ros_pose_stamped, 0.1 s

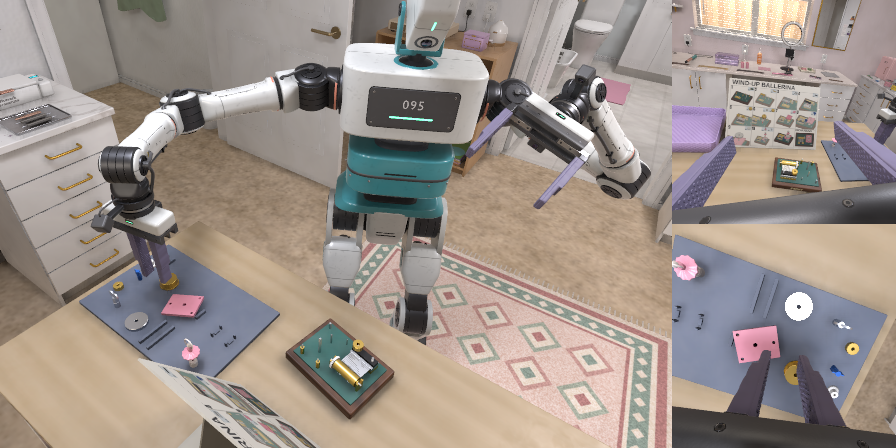R 474 -511 904, -1 1 -100, -33 -94 -1, 35. L 450 132 1192, 72 -63 -30, -56 -77 29, 128. Base. Camera 1086 -131 1562, -78 -2 -62, -7 100 6
right_pose: {position: {x: 0.4740, y: -0.5107, z: 0.9038}, orientation: {x: -0.986, y: 0.167, z: 0.003, w: 0.003}}
right_gripper: {position: 0.0347}
left_pose: {position: {x: 0.4502, y: 0.1322, z: 1.1918}, orientation: {x: 0.789, y: -0.165, z: 0.515, w: 0.293}}
left_gripper: {position: 0.1280}
base: {forward: 0.0000, left: 0.0000, turn_left: 0.000}

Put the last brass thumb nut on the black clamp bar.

right_pose: {position: {x: 0.4619, y: -0.5626, z: 0.9007}, orientation: {x: -0.996, y: 0.089, z: 0.002, w: -0.002}}
left_pose: {position: {x: 0.4502, y: 0.1322, z: 1.1918}, orientation: {x: 0.789, y: -0.164, z: 0.515, w: 0.292}}
base: {forward: -0.0002, left: 0.0000, turn_left: 0.000}
